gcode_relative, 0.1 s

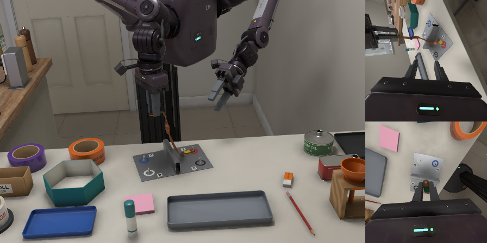R 297 -512 186, 0 0 -100, -92 38 0, 15. L 374 -305 146, -5 -86 -50, 8 50 -86, 42. Camera 1049 -1385 723, -53 72 -45, 81 58 -5

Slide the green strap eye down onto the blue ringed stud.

T1 G91 G1 X-11.1 Y-8.7 Z-3.6 A0.1 B0.0 C-3.2 S0.0
T2 G91 G1 X-2.6 Y-1.6 Z-7.3 A0.0 B-6.8 C-3.9 S42.3
